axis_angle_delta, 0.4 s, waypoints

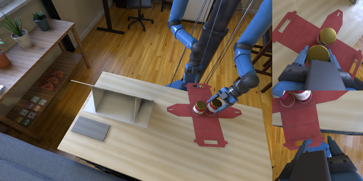R 321 24 44, 37 21 -91, 51 -86 0, 67. L 446 208 70, 42 -33 -84, -63 -78 -1, 62. Base. Camera 1037 71 847, -46 -33 -82, -55 83 -2

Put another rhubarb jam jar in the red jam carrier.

right position: 0.0 0.0 0.0
left position: -0.1 0.0 -3.0; rotation: 0.06 -0.89 0.45 0.1; gripper: 5.3
base: 0.0 0.0 0.0
